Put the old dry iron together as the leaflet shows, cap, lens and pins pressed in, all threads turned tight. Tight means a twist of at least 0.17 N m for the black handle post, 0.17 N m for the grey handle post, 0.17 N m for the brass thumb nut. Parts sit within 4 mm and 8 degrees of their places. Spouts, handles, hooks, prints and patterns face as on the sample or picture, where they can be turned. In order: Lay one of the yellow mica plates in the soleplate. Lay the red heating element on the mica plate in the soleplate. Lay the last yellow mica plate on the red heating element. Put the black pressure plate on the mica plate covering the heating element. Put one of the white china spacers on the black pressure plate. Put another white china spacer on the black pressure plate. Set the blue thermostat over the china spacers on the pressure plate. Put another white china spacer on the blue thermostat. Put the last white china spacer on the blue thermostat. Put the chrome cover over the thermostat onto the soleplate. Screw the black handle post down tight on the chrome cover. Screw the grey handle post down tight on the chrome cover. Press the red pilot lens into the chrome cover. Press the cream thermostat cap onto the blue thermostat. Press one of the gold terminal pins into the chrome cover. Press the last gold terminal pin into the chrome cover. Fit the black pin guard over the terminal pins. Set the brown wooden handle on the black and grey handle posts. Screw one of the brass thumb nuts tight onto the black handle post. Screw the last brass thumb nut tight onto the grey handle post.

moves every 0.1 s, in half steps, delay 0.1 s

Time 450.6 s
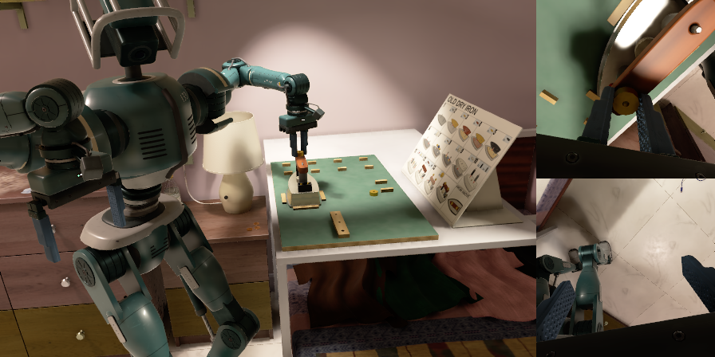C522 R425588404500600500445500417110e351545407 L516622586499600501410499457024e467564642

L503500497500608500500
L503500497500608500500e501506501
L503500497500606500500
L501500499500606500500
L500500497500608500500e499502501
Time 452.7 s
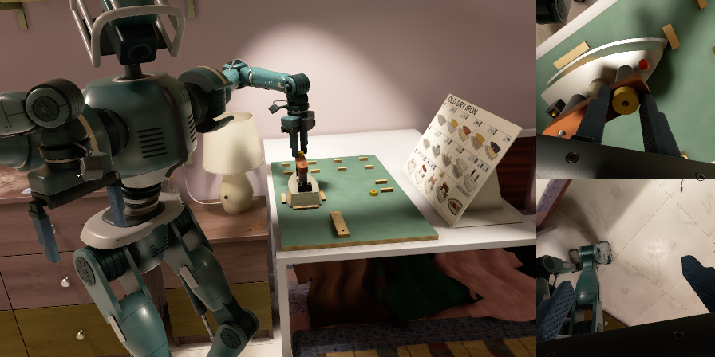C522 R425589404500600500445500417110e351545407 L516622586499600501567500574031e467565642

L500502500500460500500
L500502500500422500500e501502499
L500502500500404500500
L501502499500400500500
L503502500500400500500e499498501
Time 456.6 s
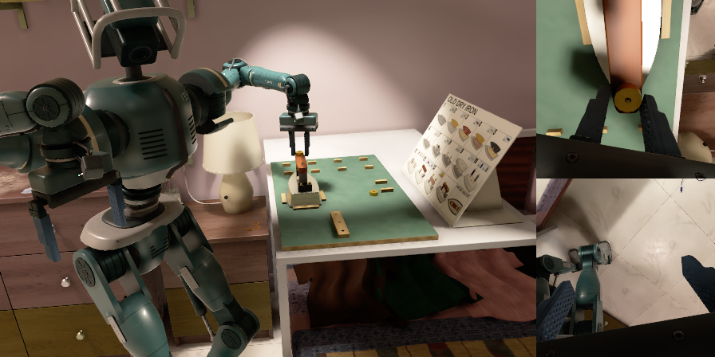C522 R425588404500600500445500417110e351545407 L516622587499600502403499525032e467564642

hold
L499492499
L499484501
L507468498500498500500
L517450494500488500490
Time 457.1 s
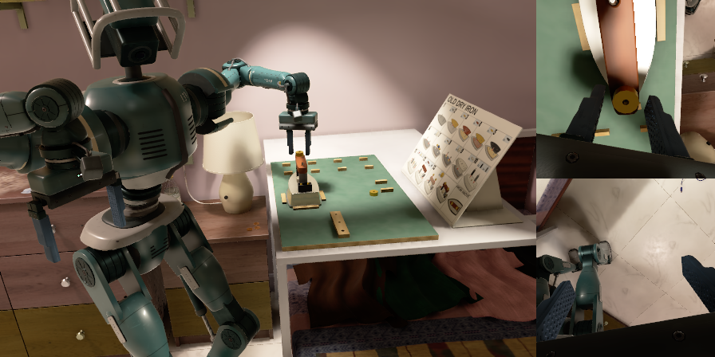C522 R425588404500600500445500417110e351545407 L516620586499600501404499529042e467564642

L539450487500478500500
L566466479500470500500
L582486473500466500504
L588496472500464500500
L588500472500464500500
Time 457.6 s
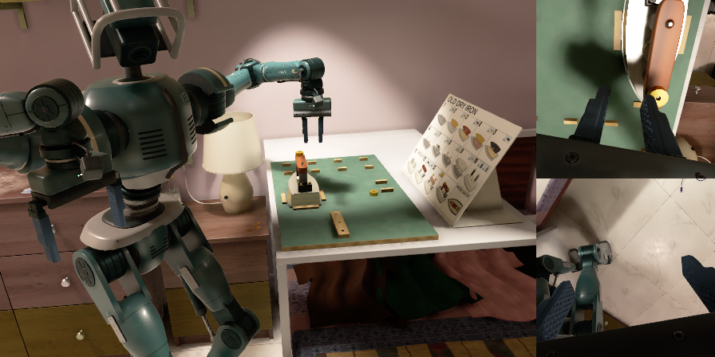C522 R425589404500600500445500417110e351545407 L529610581499600501400499508036e481565638

L589500471501464499500
L589506471501464499500
L587514471500464500500
L582526473500464497500
L578540477500464497500e549510458
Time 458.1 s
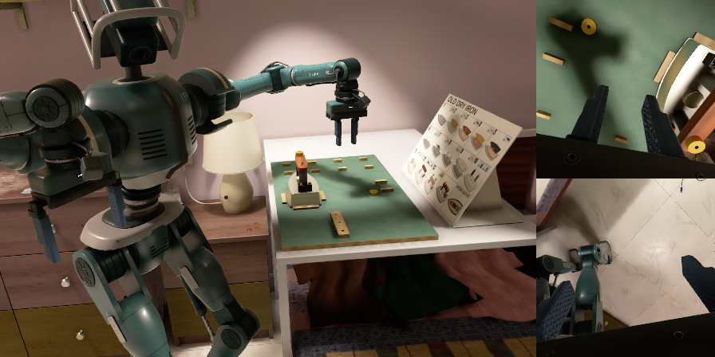C522 R425589404500600500445500417110e351545407 L553612574498600501403498474036e502568626

L567556480500464497500e542508463
L556572484500464497500
L541580488501466499500
L524580495500468500500
L511566500500474497500
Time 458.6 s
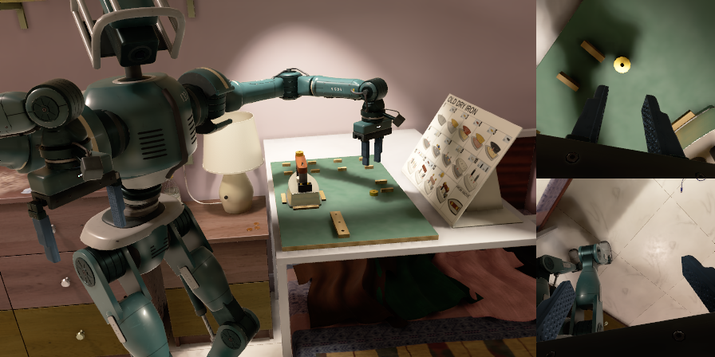C522 R425589404500600500445500417110e351545407 L569628569498600501417499444036e512572616

L504546501500482497500
L503524500500470500500
L500510500500444500500
L500502500500424500500
L500500500500416500500
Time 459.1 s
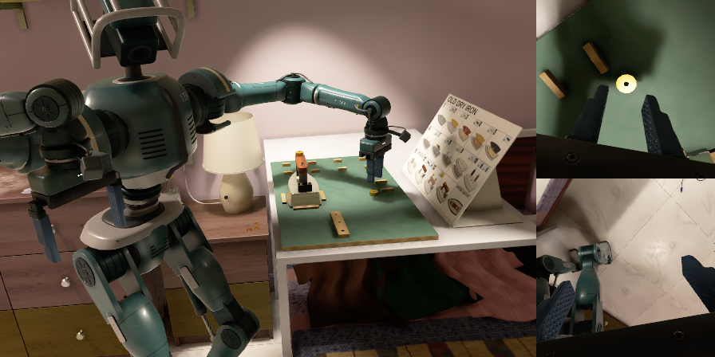C522 R425589404500600500445500417110e351545407 L571639569499600501440500420036e513575614

L500500500500414500500
L500500500500414500500
L500500500500414500500
L500500500500414500500
L500500500500434500500
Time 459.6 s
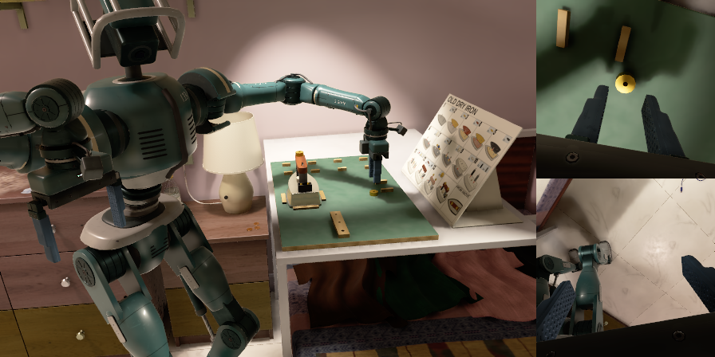C522 R425589404500600500445500417110e351545407 L571639569499600501515501401036e513575614

L500498500500468500500
hold
L500500500
hold
L500504500
L499510499
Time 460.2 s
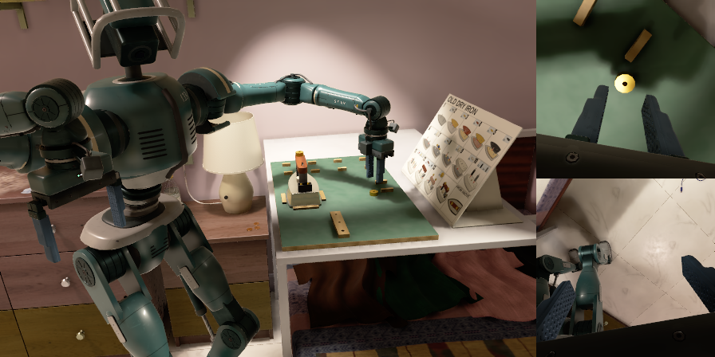C522 R425589404500600500445500417110e351545407 L571639569499600501544501410036e513575614

L497522500
L499534501
L500540500e505500494
L500540500e505500494
L500532500501498499500e500506497
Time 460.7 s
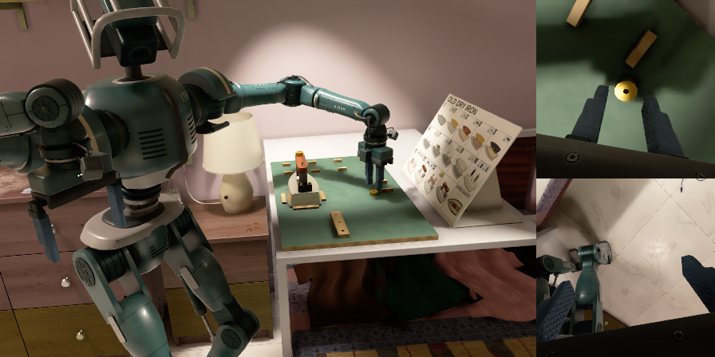C522 R425588404500600500445500417110e351545407 L570646569499600501543502410036e513576614

L500524500
L500514500
hold
hold
hold
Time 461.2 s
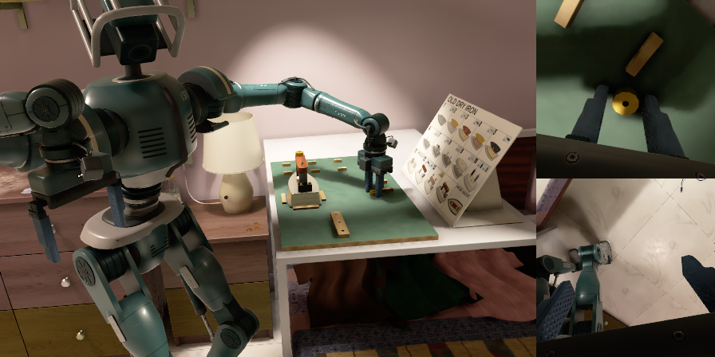C522 R425589404500600500445500417110e351545407 L570651569499600502544502410036e514577613

L500500500500500500479
hold
hold
hold
hold
hold
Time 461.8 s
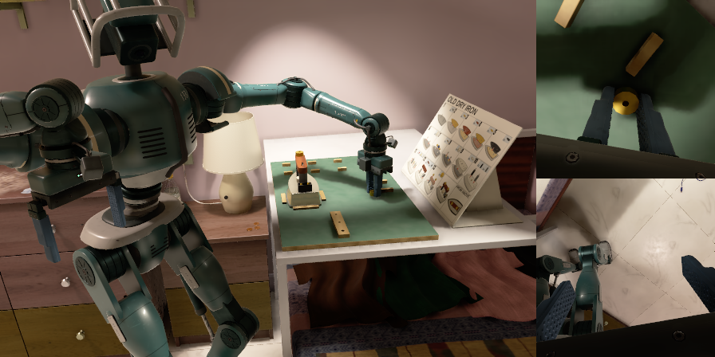C522 R425589404500600500445500417110e351545407 L570651569499600502544502410024e514577613

L500494500
L500484500
L499462499500492500500
L497440500500482500500
L490422502500474500500
L479410499499470501500
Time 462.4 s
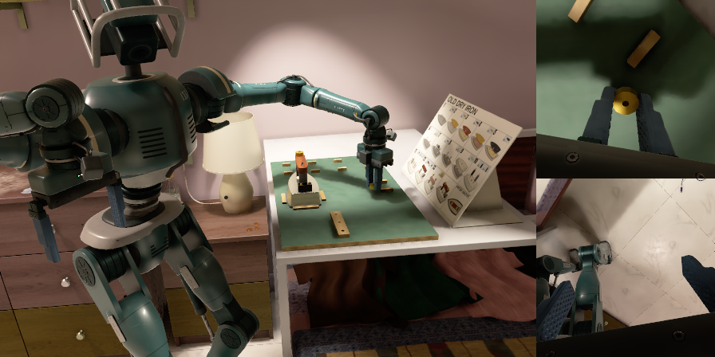C522 R425589404500600500445500417110e351545407 L570643569499600502550502413024e513576614

L465408497499468501500
L449412496500466500500
L432428494500466500500
L415448495501466501500
L405468494500466503500
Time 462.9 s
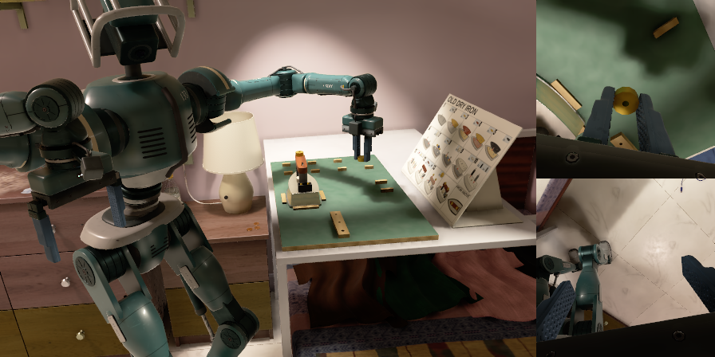C522 R425589404500600500445500417110e351545407 L559621568500600501573501432024e507570621

L401484493499466501500
L396496491499466501500
L394500492500464503500e460494531
L401502493500466503500e464498527
L412504492499472501500e468498520
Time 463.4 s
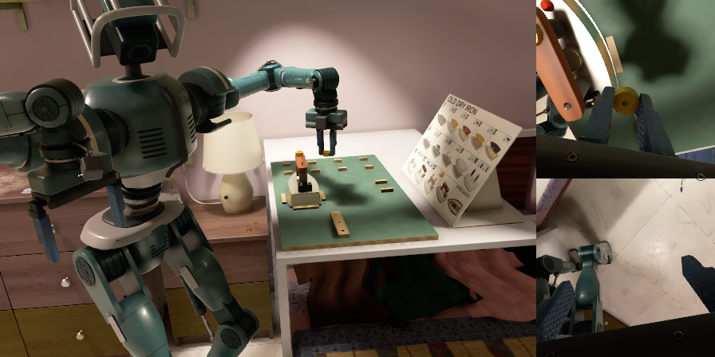C522 R425589404500600500445500417110e351545407 L532616566500600501591501459024e496567630

L432506494499478501500
L457510496500486503500
L477510498500492503500
hold
hold
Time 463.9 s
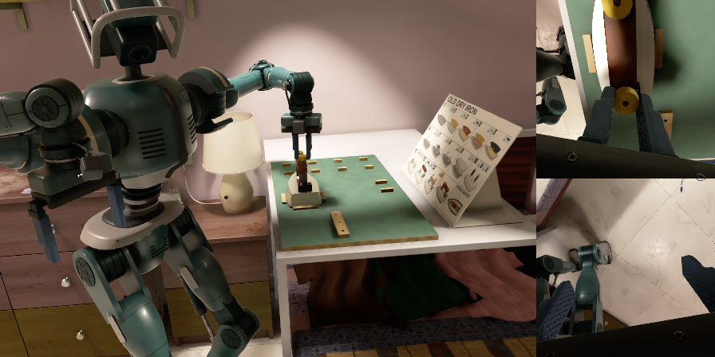C522 R425589404500600500445500417110e351545407 L517617564499600501597502476024e490566634

hold
L501502499500488500500
L501502499501474499500
L500504500501468499500
L500504500499468499500
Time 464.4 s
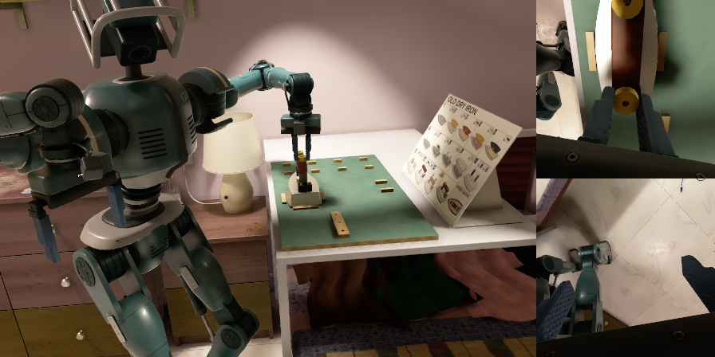C522 R425589404500600500445500417110e351545407 L517618564499600501599501486024e490566633

L500504500499466499500
L500504500500468500500
L500506500500482500500
L500510500500494500500
L500512500
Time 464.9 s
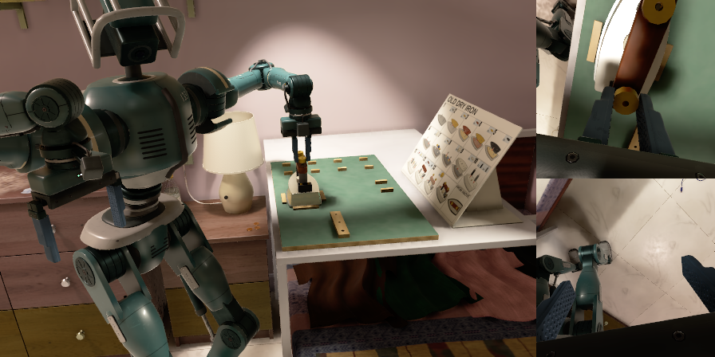C522 R425589404500600500445500417110e351545407 L517619564499600501599500512024e490566634

L500510500
hold
hold
L499504499500544500500
L499504499500588500500
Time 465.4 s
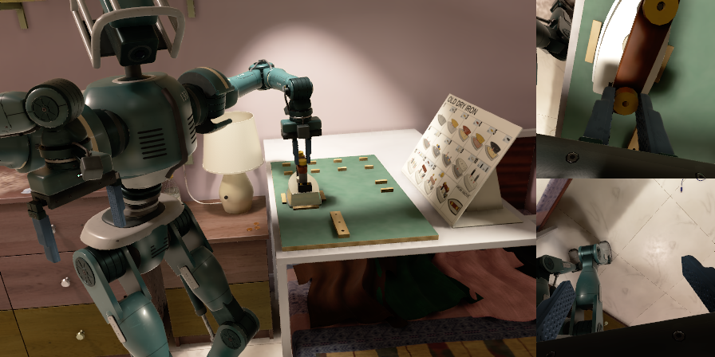C522 R425589404500600500445500417110e351545407 L517620564500600501599500513023e490566634

L499504499500606500500
L497504500500608500500
L497504500500610500500
L497504500501610501500e503506500
L497504500501608501500
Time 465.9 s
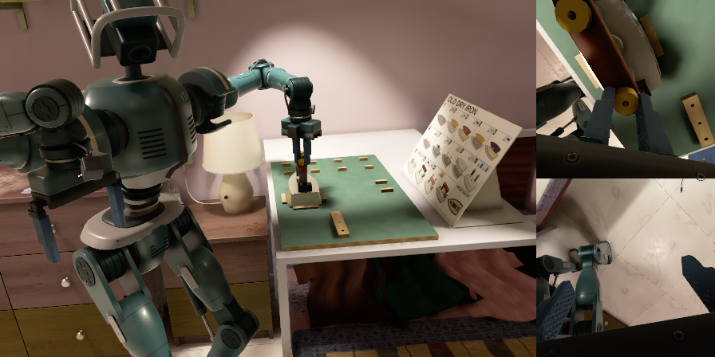C522 R425589404500600500445500417110e351545407 L517620564500600501572501430023e490565634

L497504500500608500500
L497504500500608500500
L497504500501608501500
L497504500501608501500
L497504500501608501500
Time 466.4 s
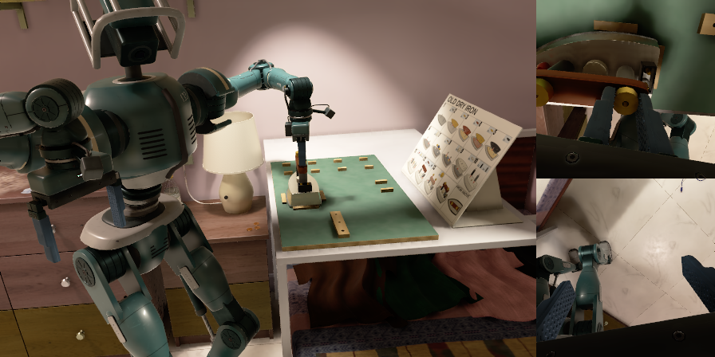C522 R425589404500600500445500417110e351545407 L517621564500600501482501402023e490566634

L497504500501610501500
L497504500500610500500e501508501
L497504500500608500500
L497504500501608501500
L497504500501608501500
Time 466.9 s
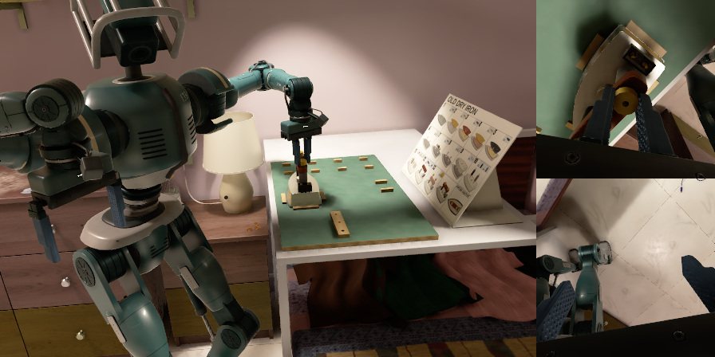C522 R425589404500600500445500417110e351545407 L517621564499600500408500461023e490566634

L497504500500608500500
L499504501500608500500
L499504501501608501500
L499504501500608500500
L499504501500610500500
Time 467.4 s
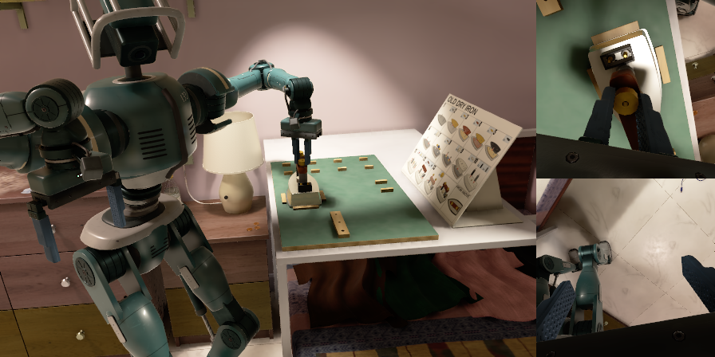C522 R425589404500600500445500417110e351545407 L517621564499600501417499555023e490566634

L499504501501610501500
L499504501501608501500
L499504501500608500500e503508500
L499504501500608500500
L499504501500608500500
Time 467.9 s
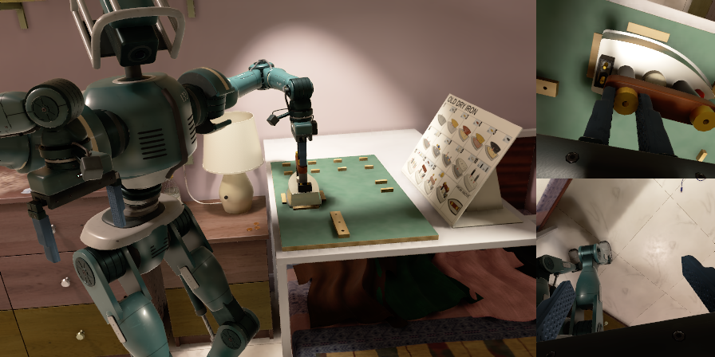C522 R425589404500600500445500417110e351545407 L517621564499600501501499600023e490566634

L500504500500608500500
L500504500500608500500
L499504499500602500500
L499504499500564500500
L499504499500524500500
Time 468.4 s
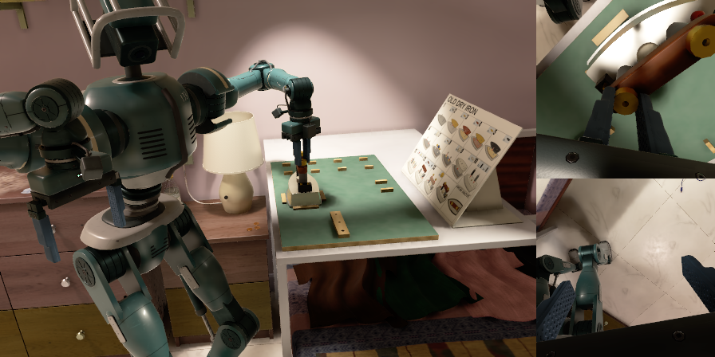C522 R425589404500600500445500417110e351545407 L517621564499600501583500556023e490566634

hold
L499504499500502500500
hold
L499502499
L499500499500500500510
L499500499500500500508
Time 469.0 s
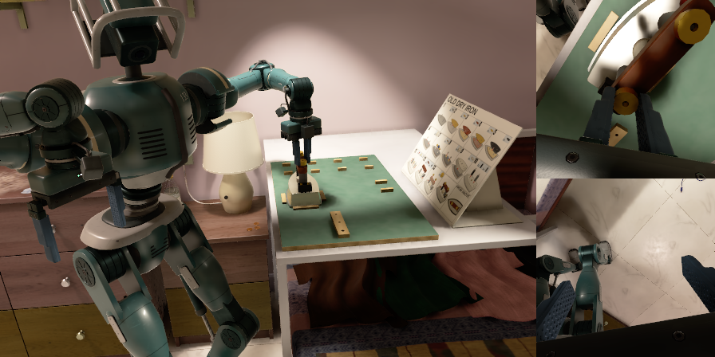C522 R425589404500600500445500417110e351545407 L517621564499600501588500547023e490566634

hold
hold
L501500501500494500500
L500500500500456500500
L500500500500416500500
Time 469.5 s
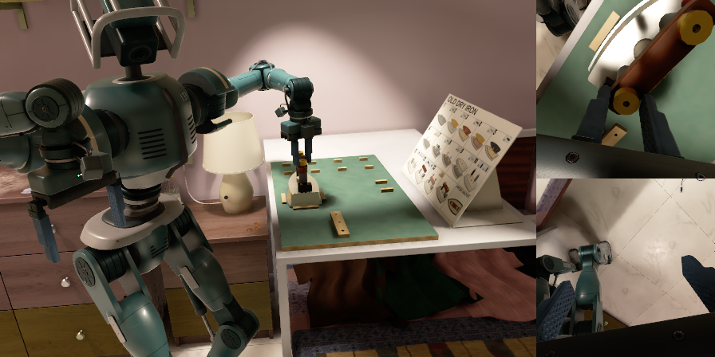C522 R425588404500600500445500417110e351545407 L517621564499600501586500552031e490566634

L500500500500398500500
L500500500500396500500
L500500500500394500500e501506501
L499500501500394500500
L500500500500394500500
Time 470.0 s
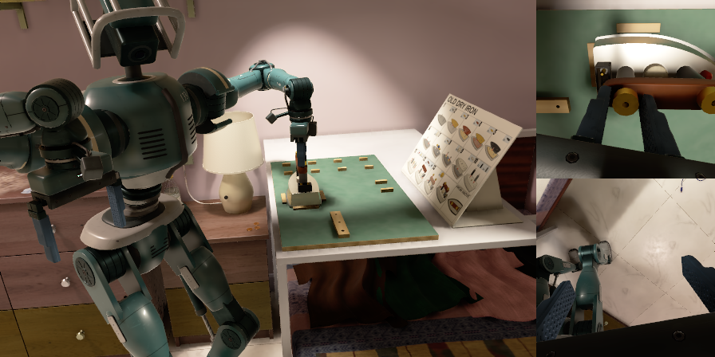C522 R425589404500600500445500417110e351545407 L517621564499600501508499600031e490566634

L500500500500394500500
L501500499500394500500
L500500500500394500500
L500500500500394500500
L500500500500394500500
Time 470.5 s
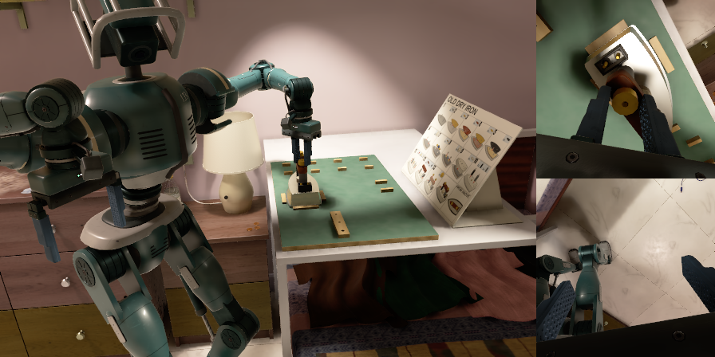C522 R425588404500600500445500417110e351545407 L517621564499600501422499562031e490566634

L500500500500394500500
L500500500500392500500e503506500
L500500500500392500500
L500500500500394500500
L500500500500394500500
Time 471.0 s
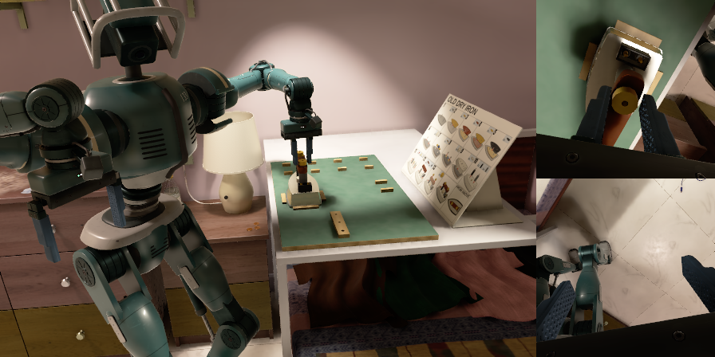C522 R425588404500600500445500417110e351545407 L517621564499600501405499468031e490566634

L500500500500394500500
L500500500500394500500
L500500500500394500500
L500500500500394500500
L500500500500394500500
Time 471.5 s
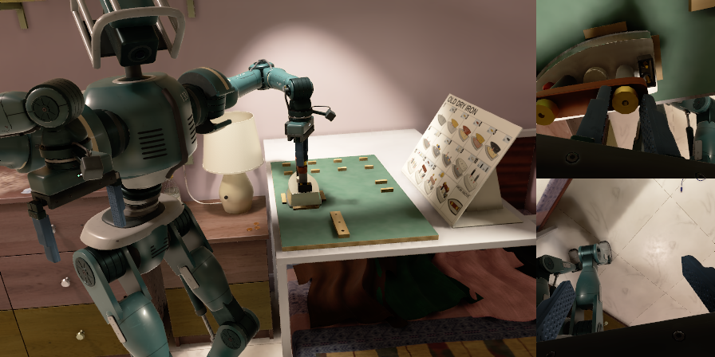C522 R425589404500600500445500417110e351545407 L517621564499600500474500403031e490565634

L500500500500394500500e501506501
L500500500500394500500
L500500500500394500500
L500500500501394501500
L500500500501394501500
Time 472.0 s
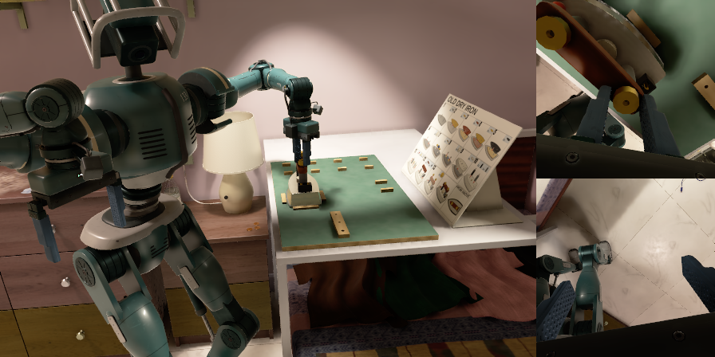C522 R425589404500600500445500417110e351545407 L517621564499600501566501425031e490566634

L501500499500394500500
L500500500500394500500
L500500500500400500500
L500500500500438500500
L500500500500478500500
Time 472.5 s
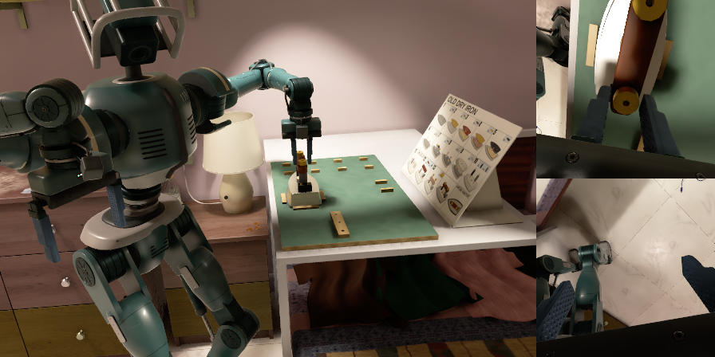C522 R425589404500600500445500417110e351545407 L517621564499600501600501508031e490565634

L500500500500496500500
L500500500500500500484
hold
hold
hold
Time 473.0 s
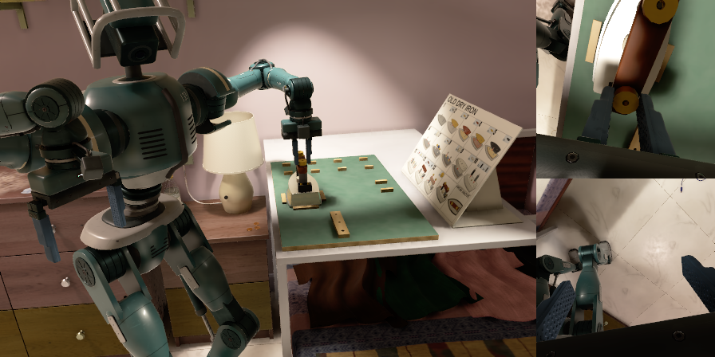C522 R425589404500600500445500417110e351545407 L517621564499600501599501512025e490565634

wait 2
L500500500500544500500e503508500
L500500500500588500500
L500500500500604500500
L500500500500606500500
L500500500500606500500
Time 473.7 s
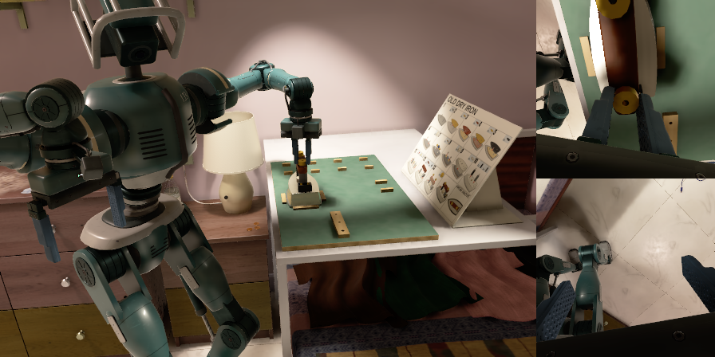C522 R425589404500600500445500417110e351545407 L517621564499600501593501462024e490566634

L500500500500606500500
L500500500500606500500
L500500500500606500500
L500500500500606500500
L500500500500606500500
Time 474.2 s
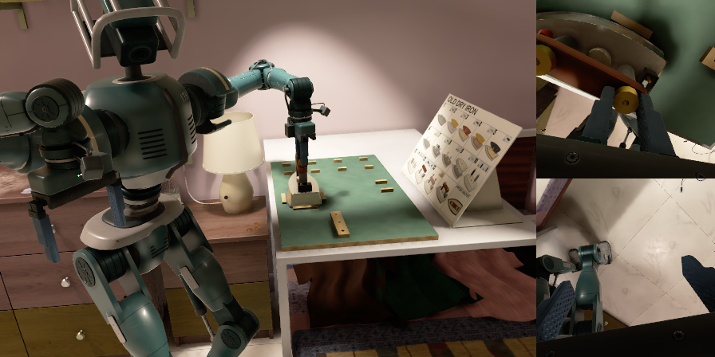C522 R425588404500600500445500417110e351545407 L517621564499600501520501402024e490565634

L500500500500606500500e501506501
L500500500500606500500
L501500499500608500500
L501500499500608500500
L500500500500606500500
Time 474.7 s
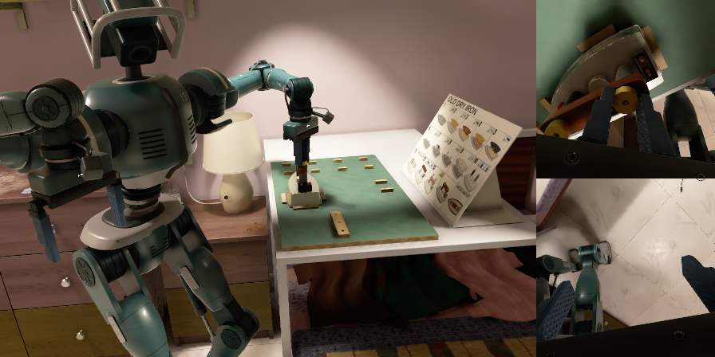C522 R425588404500600500445500417110e351545407 L517621564499600501429500430024e490566634

L500500500500606500500
L500500500500606500500
L499500499500606500500
L499500499500606500500e504506498
L499500499500606500500
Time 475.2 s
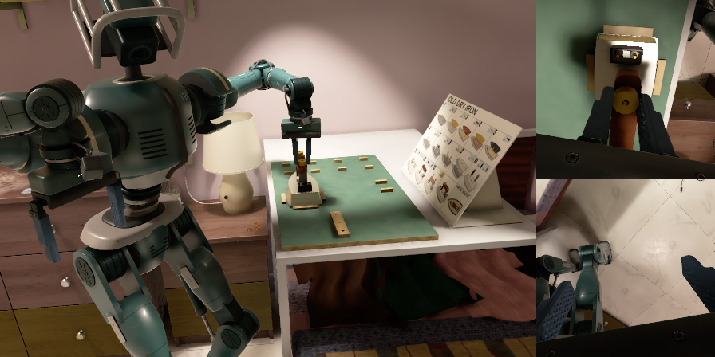C522 R425588404500600500445500417110e351545407 L517621564499600501402499520024e490565634

L499500499500606500500
L499500499500608500500
L499500499500608500500
L499500499500606500500
L499500499500606500500
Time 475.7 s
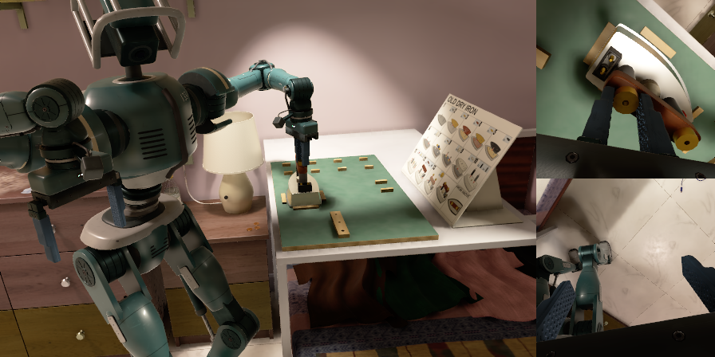C522 R425589404500600500445500417110e351545407 L517621564499600501463499593024e490566634

L499500499500606500500
L499500499500606500500
L500500500500606500500e501506501
L500500500500606500500
L500500500500600500500
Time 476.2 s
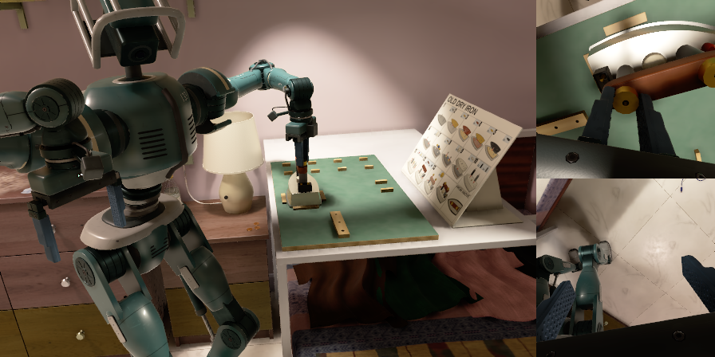C522 R425589404500600500445500417110e351545407 L517621564499600501557500582024e490566634

L500500500500564500500
hold
hold
hold
L500500500500500500510
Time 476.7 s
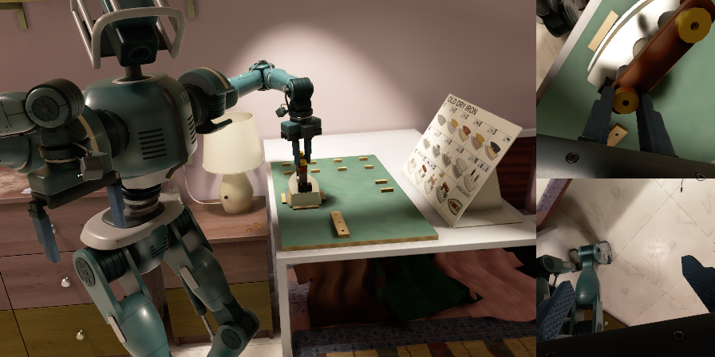C522 R425589404500600500445500417110e351545407 L517621564499600501589500547024e490566634

L500500500500500500507
hold
hold
L500500500500476500500
L500500500500434500500
